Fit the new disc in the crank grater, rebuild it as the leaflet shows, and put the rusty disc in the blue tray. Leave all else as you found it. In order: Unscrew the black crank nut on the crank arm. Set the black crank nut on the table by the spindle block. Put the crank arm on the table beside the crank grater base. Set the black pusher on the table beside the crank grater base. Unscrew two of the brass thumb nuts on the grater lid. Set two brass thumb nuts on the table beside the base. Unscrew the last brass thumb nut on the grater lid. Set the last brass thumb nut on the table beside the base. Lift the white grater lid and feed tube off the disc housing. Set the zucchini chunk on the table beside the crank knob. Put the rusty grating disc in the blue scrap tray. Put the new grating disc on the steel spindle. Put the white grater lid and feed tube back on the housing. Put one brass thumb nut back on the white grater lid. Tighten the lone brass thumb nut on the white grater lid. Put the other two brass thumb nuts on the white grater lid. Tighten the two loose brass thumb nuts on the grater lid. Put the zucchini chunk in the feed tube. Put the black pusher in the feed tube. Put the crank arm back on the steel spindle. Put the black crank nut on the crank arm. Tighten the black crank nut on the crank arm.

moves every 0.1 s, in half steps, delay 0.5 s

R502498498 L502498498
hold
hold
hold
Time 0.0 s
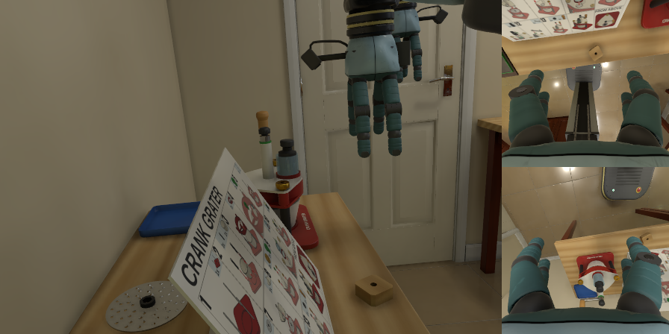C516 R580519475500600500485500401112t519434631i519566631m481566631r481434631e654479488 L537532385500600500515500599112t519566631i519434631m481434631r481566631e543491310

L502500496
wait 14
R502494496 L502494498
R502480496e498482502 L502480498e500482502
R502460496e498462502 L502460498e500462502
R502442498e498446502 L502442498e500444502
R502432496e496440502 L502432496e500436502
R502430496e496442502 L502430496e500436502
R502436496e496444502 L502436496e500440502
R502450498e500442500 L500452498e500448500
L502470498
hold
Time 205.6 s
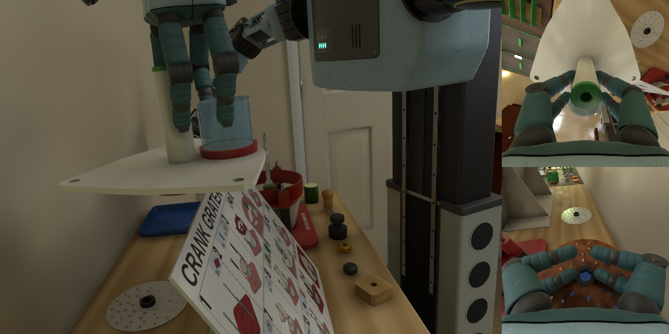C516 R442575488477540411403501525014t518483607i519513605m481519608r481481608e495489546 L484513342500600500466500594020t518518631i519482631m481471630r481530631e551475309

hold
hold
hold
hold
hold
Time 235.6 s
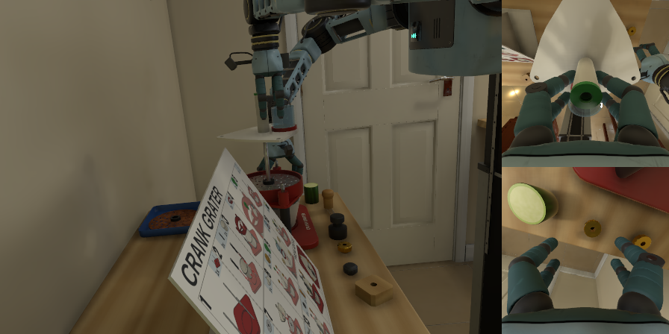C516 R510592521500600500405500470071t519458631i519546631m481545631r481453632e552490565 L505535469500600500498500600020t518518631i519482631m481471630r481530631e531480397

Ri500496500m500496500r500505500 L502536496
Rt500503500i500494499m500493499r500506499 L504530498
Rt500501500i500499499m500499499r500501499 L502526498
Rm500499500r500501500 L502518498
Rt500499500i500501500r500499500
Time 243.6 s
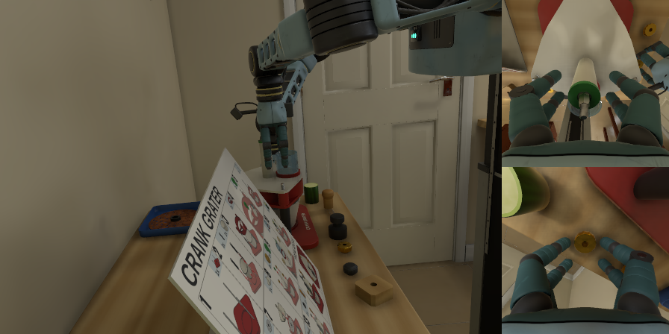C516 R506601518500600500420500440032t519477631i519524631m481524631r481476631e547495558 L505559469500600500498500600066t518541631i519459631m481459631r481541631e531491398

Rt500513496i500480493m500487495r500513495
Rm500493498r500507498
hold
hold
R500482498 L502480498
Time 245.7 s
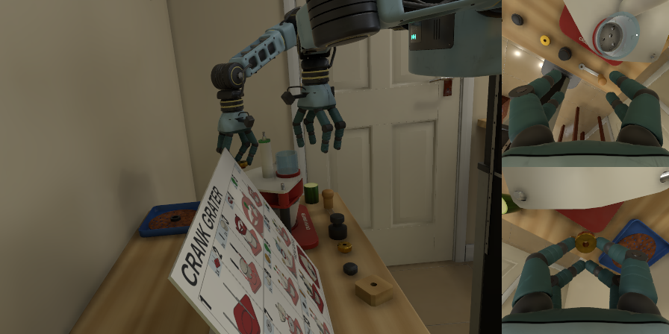C516 R479564495501600500415500447024t519481630i519521631m481506627r481494627e535483541 L534556466499600500438500578066t518541631i519459631m481459631r481541631e531491390

R508526468 L493614435498430500500
R505524490 L495596462498450500500
L499572482
L500542494500488502500
L502520498500496502500
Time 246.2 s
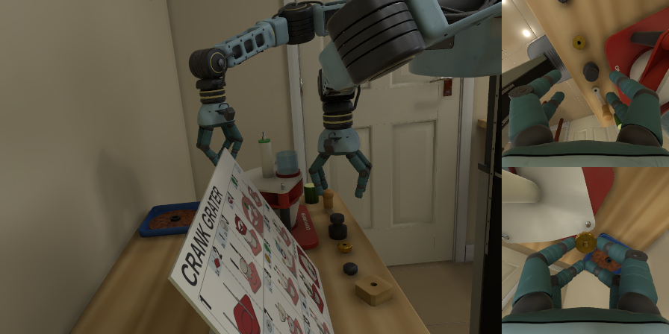C516 R473558474501600501413501450024t519481630i519521631m481506627r481494627e530484522 L538579445501600500405501532066t518541631i519459631m481459631r481541631e538502372

hold
hold
L502500500
hold
hold
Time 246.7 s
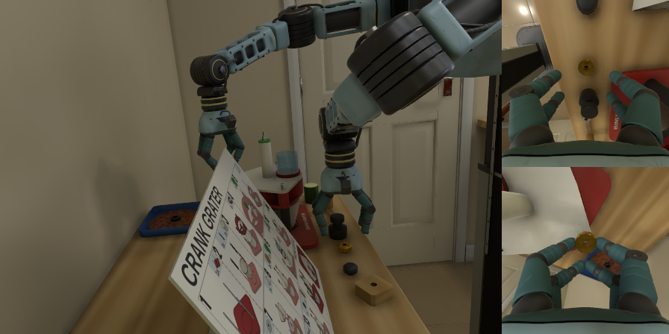C516 R474562473500600500413500451024t519481630i519521631m481506627r481494627e530485521 L537593440501600499400501510066t518541631i519459631m481459631r481541631e542508370

hold
hold
R504498502 L502498502
hold
hold
L502500502
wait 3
R504500500
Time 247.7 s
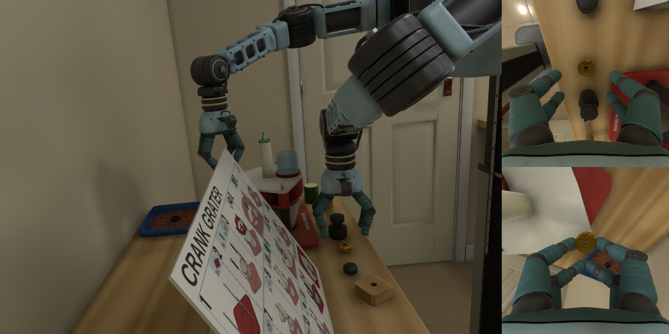C516 R474562473500600500413500451024t519481630i519521631m481506627r481494627e530485521 L537593440500600499400500510066t518541631i519459631m481459631r481541631e542509370

R504504500
R506506500
R506508502
R506508502i500479492
R504510500
R504510500
R502512500
R502510500
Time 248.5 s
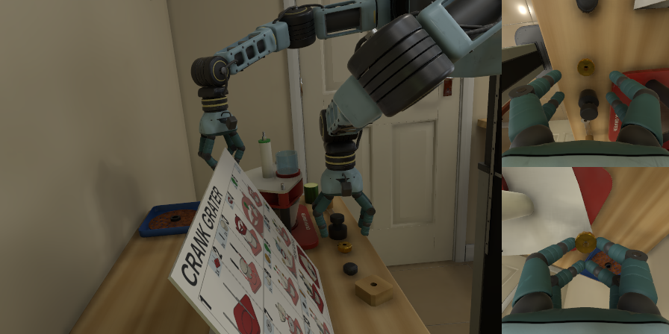C516 R474562473500600500413500451024t519481630i519521631m481506627r481494627e530486521 L537593440500600500400500510066t518541631i519459631m481459631r481541631e542509370

R502512500
hold
R504504500
hold
hold
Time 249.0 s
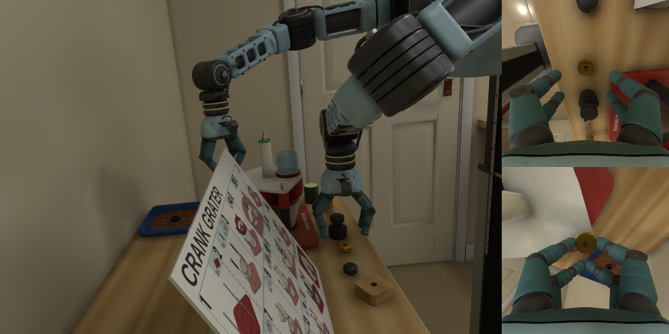C516 R474565473500600500413500451024t519481630i519520631m481506627r481494627e530487521 L537593440500600500400500510066t518541631i519459631m481459631r481541631e542509370

R512500503500548500500
R520500503500598500500e501492512
R526500504500640500500e499486512
R530500500500656500500
R528500494500662500500
R527502488500662500500
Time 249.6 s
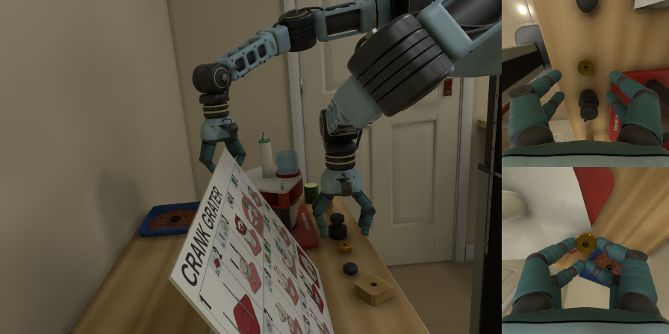C516 R474566473500600500413500451023t518481630i519520631m481506627r481494627e530488521 L537593440500600499400500510066t518541631i519459631m481459631r481541631e542509370

R523502484500662500500
R519500479500662500500
R516500477500662500500
R510500475500664498500e496496472
R504500474500664498500e498496470
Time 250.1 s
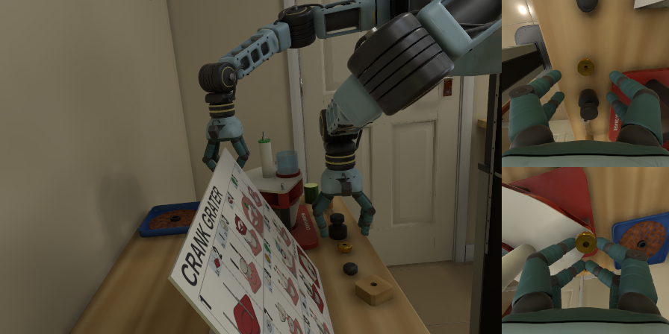C516 R478566473500600500409500541023t518481630i519521631m481506627r481494627e530485524 L537593441500600499400500510066t518541631i519459631m481459631r481541631e542508371

R500500476500664500500e496496466
R494500477500662500500e498500466
R489500481500662500500
R485500485500664500500
R483502489500664500500
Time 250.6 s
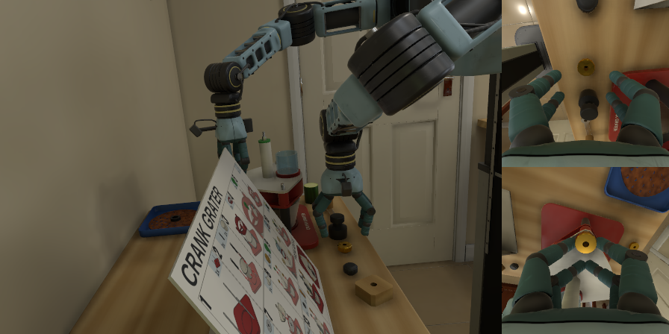C516 R481566469500600500495500600023t518481630i519520631m481506627r481494627e530483521 L537593440500600499400500510066t518541631i519459631m481459631r481541631e542508371

R480502493500664500500
R478500498500664500500
R480500505500664500500
R481500511500662502500
R483500515500662502500
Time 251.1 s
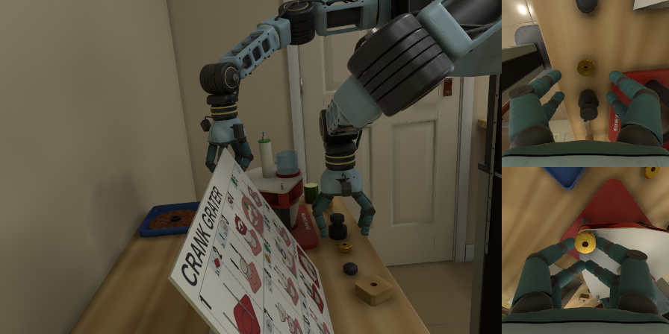C516 R479566465500600500587500549023t518480631i519519630m481506627r481494627e530483515 L537593440500600500400500510066t518541631i519459631m481459631r481541631e542509370

R487500519500662502500
R492500524500664500500
R496502526498664500500e500492504
R502502526498664500500
R508500527500656500500
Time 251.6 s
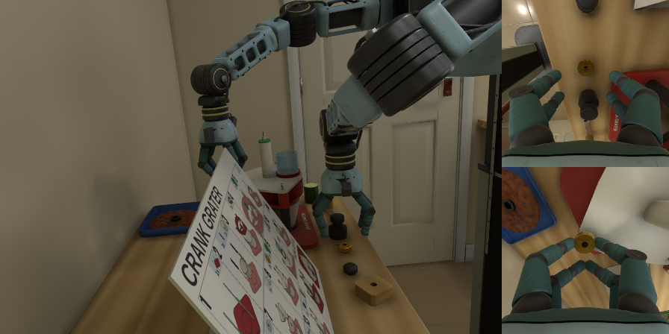C516 R474566465500600500583500445023t518480631i519519630m481506627r481494627e530484511 L537593440500600500400500510066t518541631i519459631m481459631r481541631e542509370

R509500519500614500500
R507500511500566500500
hold
R506500502
hold
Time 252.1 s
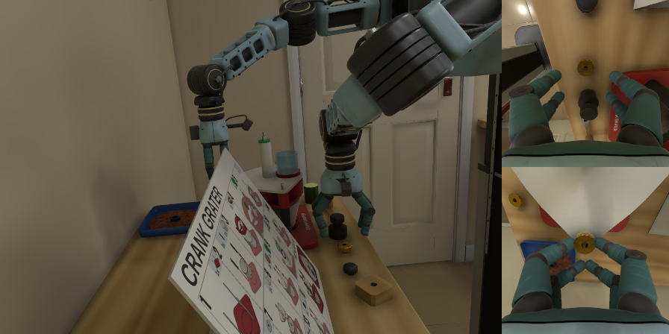C516 R472566470500600500488500401023t518480631i519519630m481506627r481494627e530482512 L537593440500600500400500510066t518541631i519459631m481459631r481541631e542508371

hold
hold
R504498500500500500500
hold
hold
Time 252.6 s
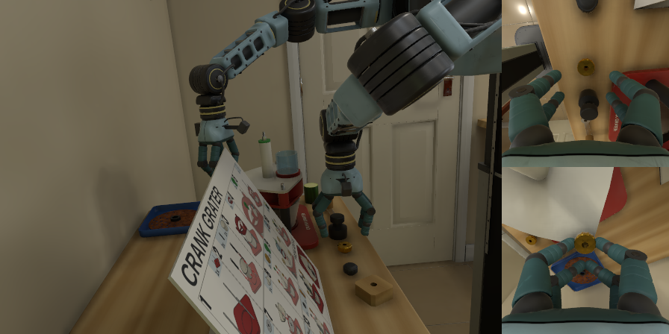C516 R472566471500600500450500413023t518480631i519519630m481506627r481494627e529481514 L537593440500600500400500510066t518541631i519459631m481459631r481541631e542508371

hold
R504498500500500500500
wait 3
R504500500500496500500t500509497i499486495m500496498r500504498
R504502500t500503500i500496499m500499500r500501500
R504502500500494502500t500499500i500501500m500502500r500498500
R504502500500492502500t500496500i500503500m500504500r500496500
R502500500500488500500t500495500i500505500m500507501r500493501
R500498498500478500500t500494500i500506500m500513503r500488503
R499498492500440500500t500498500i500504500m500513503r500487503
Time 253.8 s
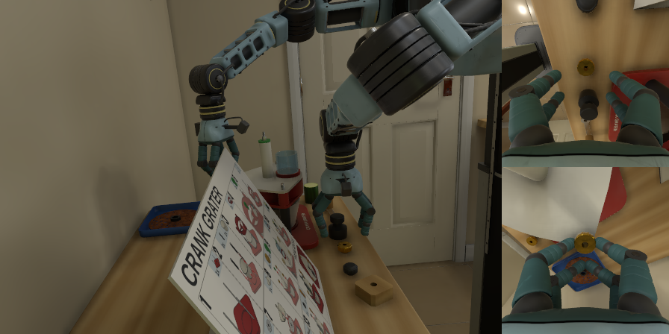C516 R472566471500600500450500413024t518480631i519520630m481506627r481493627e529481513 L537593440500600499400500510066t518541631i519459631m481459631r481541631e542508371

R499498484500398500500i500501500m500511503r500489503
R502498478500364500500m500507502
R506498476500348502500r500496501
R510498477500344502500m500503500
R516498479500342502500
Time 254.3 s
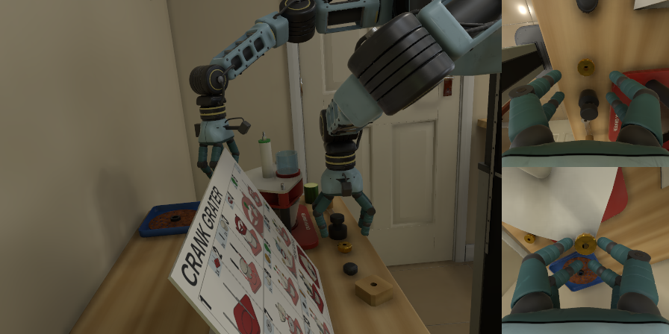C516 R472566471500600500458500409036t518474631i519526631m481516629r481484629e529482513 L537593440500600500400500510066t518541631i519459631m481459631r481541631e542508371

R519498483500342500500m500501500r500499500
R523498486500340500500
R525498490500340500500
R526498496500340500500
R528498502500340500500
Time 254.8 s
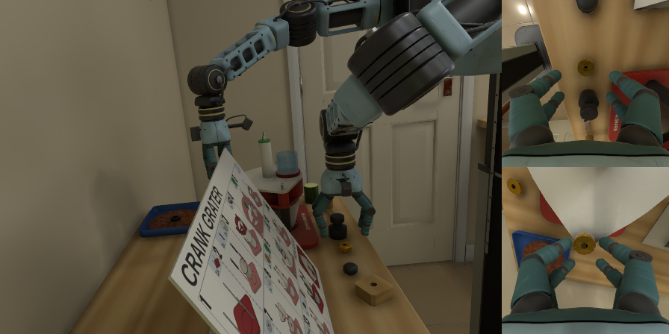C516 R472566467500600500546500411036t518474631i519526631m481525631r481475631e530484511 L537593440500600500400500510066t518541631i519459631m481459631r481541631e542508371

R528498506500340500500
R525498512500340500500e500492524
R523500516500340500500
R519500519500340500500
R514498523500340500500
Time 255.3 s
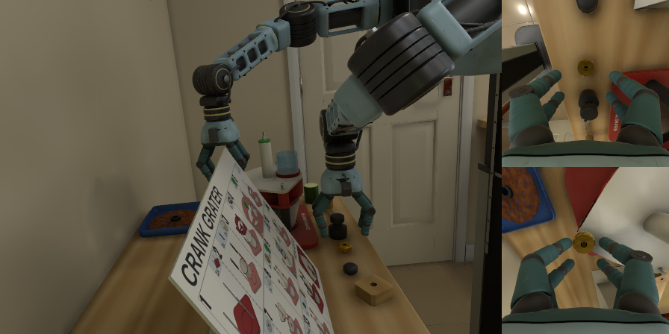C516 R476566464500600500600500499036t518474631i519526631m481526631r481475631e530484514 L537593440500600500400500510066t518541631i519459631m481459631r481541631e542508371

R508498525500342500500
R504498526500342500500
R498498526500342500500
R492498524500340500500
R488500521500340500500
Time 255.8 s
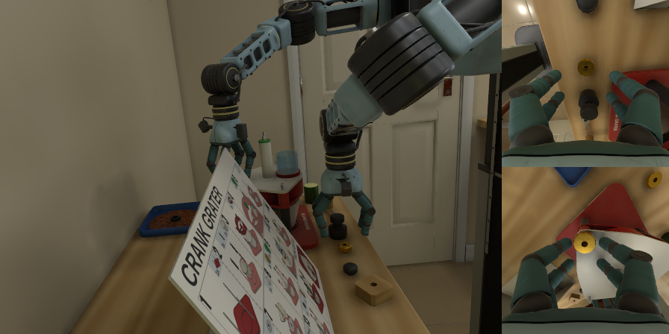C516 R481566467500600500547500588036t518474631i519526631m481526631r481475631e530483519 L537593440500600500400500510066t518541631i519459631m481459631r481541631e542508371

R483498517500340500500
R481498513500340500500
R479498509500340500500
R480498503500340500500
R478498498500348500500
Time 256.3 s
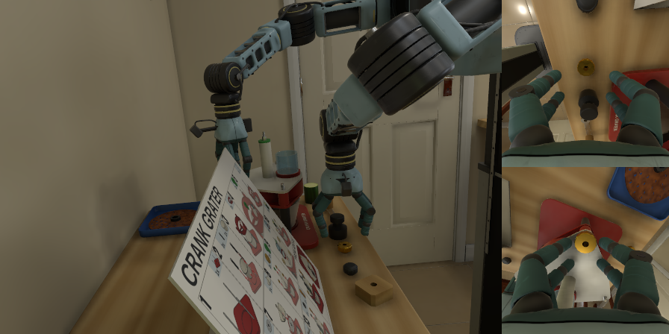C516 R480566472500600500444500583036t518474631i519526631m481526631r481475631e530484524 L537593440500600500400500510066t518541631i519459631m481459631r481541631e542508371

R484500497500388500500
hold
hold
R502498500500492502500
hold
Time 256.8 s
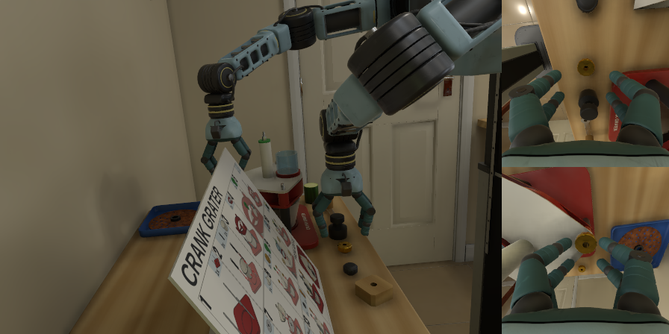C516 R476566474500600500401500489036t518474631i519526631m481526631r481475631e530487522 L537593440500600499400500510066t518541631i519459631m481459631r481541631e542508371

hold
hold
Rt500510500i500490500m500495500r500505500
hold
Rt500505500i500496500m500495500
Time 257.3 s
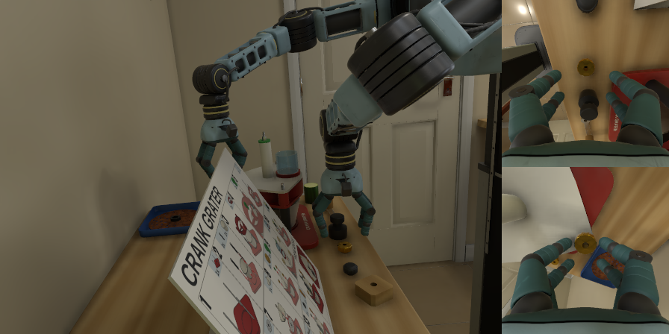C516 R474566473500600500412500453036t518474631i519526631m481526631r481475631e530488521 L537593440500600500400500510066t518541631i519459631m481459631r481541631e542508371

Rt501499500i500501500m500495500r500504500
Rm500495500r500504500
Rt500502499i500498499m500498500r500502500
Rt500507498i500491498m500494498r500506498
Rt500512496i500484495m500488495r500512495
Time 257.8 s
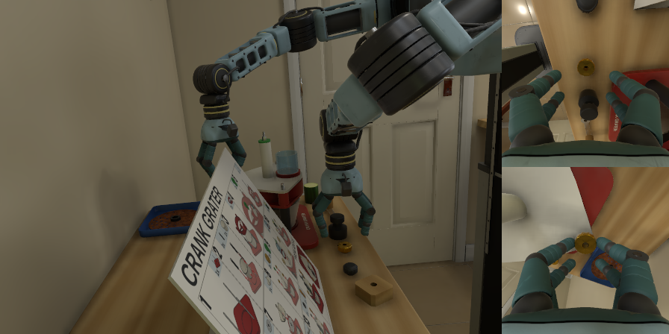C516 R474566473500600500412500453025t518480632i519521631m481522631r481478631e530488521 L537593440500600500400500510066t518541631i519459631m481459631r481541631e542508371

Rt500515495i500479492m500483493r500517493
Rt500514495m500487494
R506498502500526500500t500514495i500479492m500493497r500507497e498492496
R514498505500572500500
R522498504500618500500
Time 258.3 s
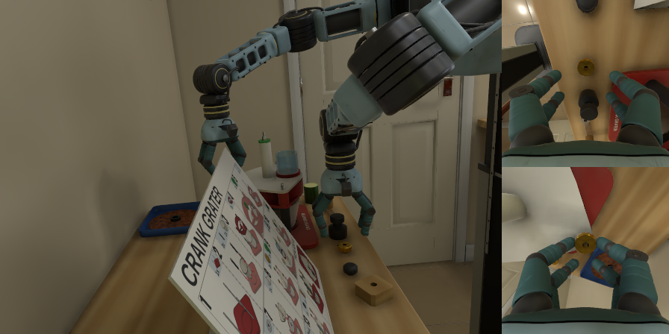C516 R474566473500600500412500453025t519480631i519521631m481515630r481484630e530488521 L537593440500600500400500510066t518541631i519459631m481459631r481541631e542508371

R526498502500646500500
R528498498500658500500
R527498492500660500500
R525498488500662500500
R521498483500662500500
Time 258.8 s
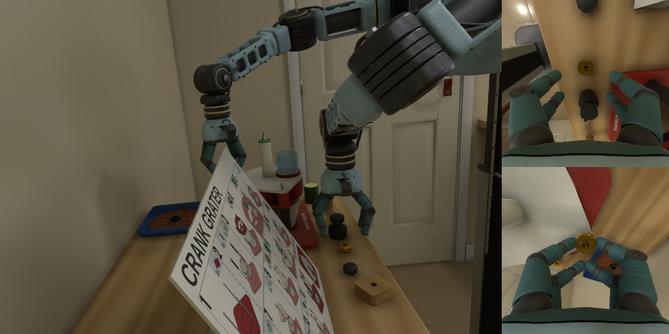C516 R475566474500600500404500471023t519481631i519520631m481506626r481494626e530486522 L537593440500600500400500510066t518541631i519459631m481459631r481541631e542508371

R517498479500662500500
R512498477500662500500e498494478
R506498476498662500500e498492476
R502498476500664500500
R496498478500664500500
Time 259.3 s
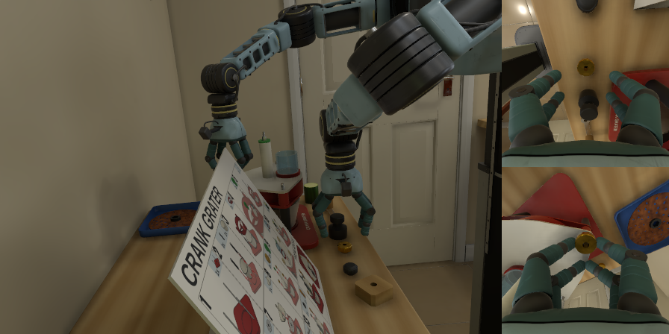C516 R479566473500600500420499561023t519481631i519521631m481506626r481494626e530485524 L537593440500600500400500510066t518541631i519459631m481459631r481541631e542508371

R491498479500662500500
R487498483500662502500
R485498487500662502500
R481498491500662500500
R480498497500662500500
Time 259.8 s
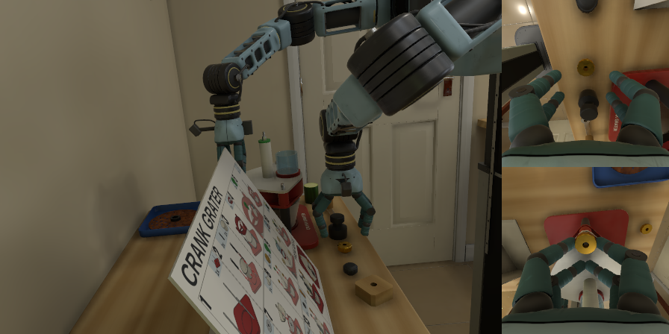C516 R481566468501600500529500596023t519481631i519520631m481506626r481494626e530483519 L537593440500600499400500510066t518541631i519459631m481459631r481541631e542508370

R480498503500662500500
R481498507500662500500
R483498513500664500500
R485498517500664500500
R489498519500662500500e501494490
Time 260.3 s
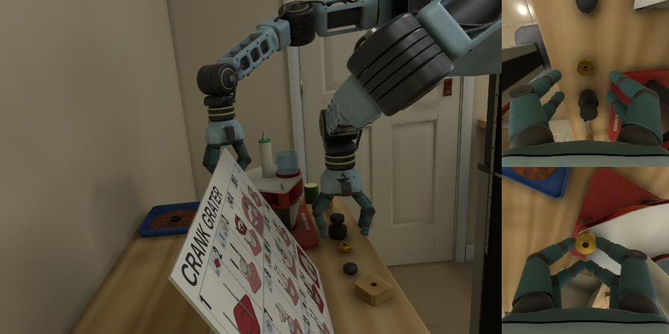C516 R477566465501600500598500518023t519481631i519520631m481506626r481494626e530484513 L537593440500600499400500510066t518541631i519459631m481459631r481541631e542508371

R494498524502662500500e502490498
R498498524502662500500
R504498524500662500500
R507498521500636500500
R507498515500590500500
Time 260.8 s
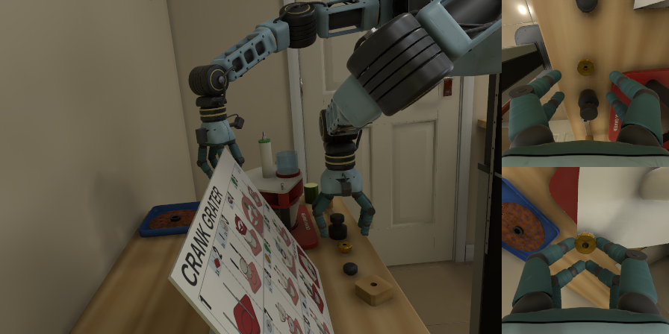C516 R472567467500600499560499420023t519481631i519520631m481506626r481494626e530485511 L537593440500600499400500510066t518541631i519459631m481459631r481541631e542508371

hold
hold
hold
hold
Rt500511497i500484495m500496499r500504499
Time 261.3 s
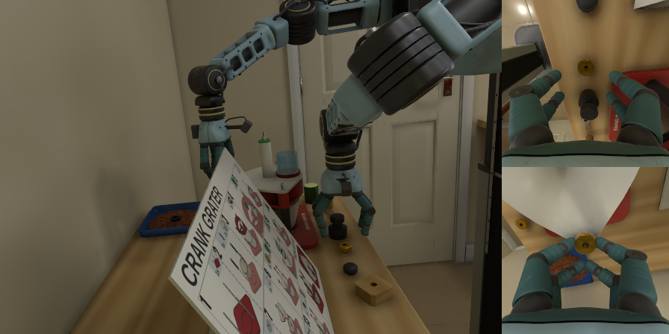C516 R472567471500600500462500408023t519481631i519520631m481506626r481494626e529482513 L537593441500600499400500510066t518541631i519459631m481459631r481541631e542508371

R502498500500498502500t500504499i500495498m500499499r500501499
R502498498500496502500t500499500i500501500m500501500r500499500
R502498498500494500500t500497500i500503500m500503500r500497500
R502498498500490500500t500495500i500505500m500505500r500495500
R502498498500480500500t500494500i500506500m500513503r500488503
R501498492500442500500t500496500i500502500m500514504r500487504
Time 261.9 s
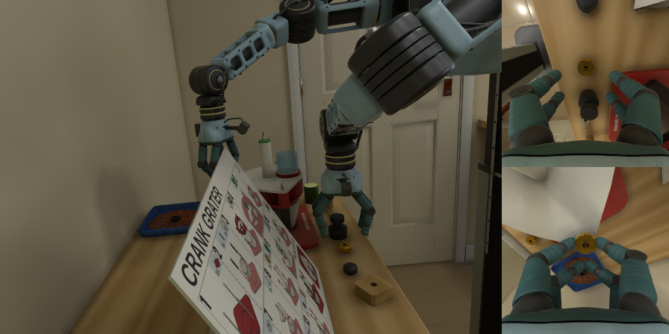C516 R472567471500600500451500413024t519480631i519521631m481506627r481493627e529482513 L537593440500600500400500510066t518541631i519459631m481459631r481541631e542508371

R499498486500398500500t500499500m500512503r500488503
R501498480500364500500m500508502r500492502
R506500476500348500500
R510498477500342500500r500497501
R514498477500342502500
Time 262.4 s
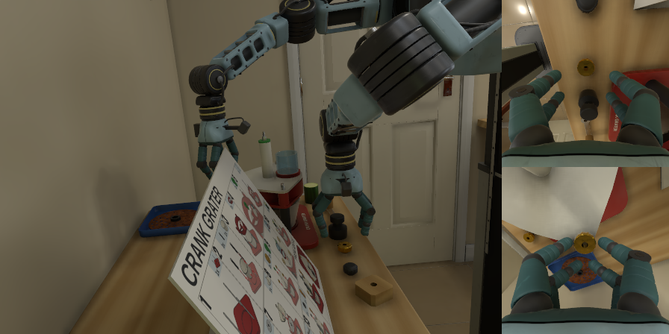C516 R472566471500600500462500408037t519473631i519526631m481517629r481483629e529482513 L537593440500600500400500510066t518541631i519459631m481459631r481541631e542508371

R519498481500340502500m500501500
R523498486500340500500
R525498492500340500500
R526498496500342500500
R528498502500342500500
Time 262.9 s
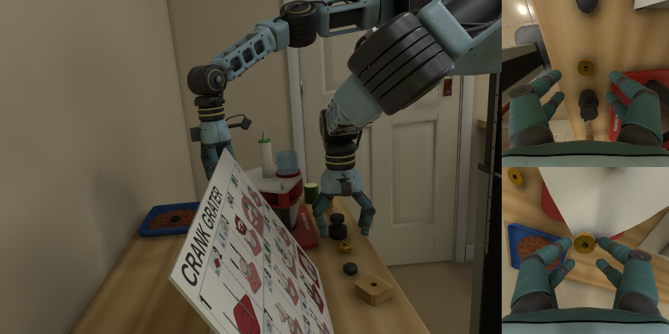C516 R472566466500600500556500417036t519474631i519526631m481525631r481475631e530485511 L537593440500600500400500510066t518541631i519459631m481459631r481541631e542508371

R528498506500342500500e500494524
R525498512500340500500e500490524
R523498516500340500500e500496526
R519498519500340500500e500500526
R514498523500342500500e502506530
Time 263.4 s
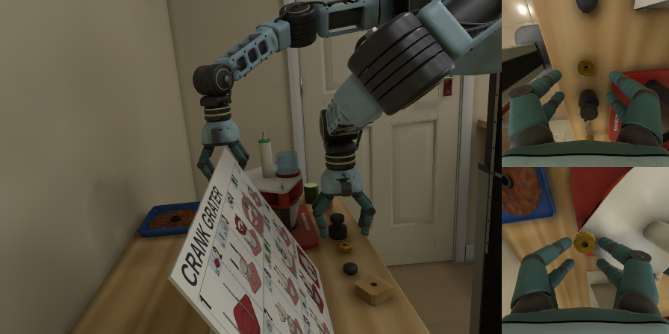C516 R477566464500600500599500510036t519474631i519526631m481525631r481475631e530485514 L537593440500600500400500510066t518541631i519459631m481459631r481541631e542508371

R510500525500342500500e502504526
R504500526500342500500e502504522
R498498526500340500500
R492498524500340500500
R488498521500340500500
